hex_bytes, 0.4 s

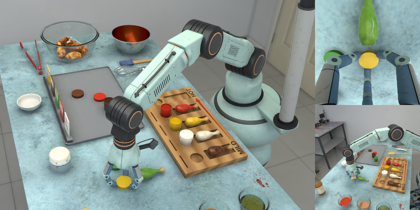R -41 856 747, 1 100 0, -11 0 -99, 42, tips 0 -26 147, 26 16 147, -27 15 147. Base. Camera 871, 4 61 79, 100 -7 0

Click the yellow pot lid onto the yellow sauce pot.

800800800800800800D6680095F72A6587126A299D7126A1800800800
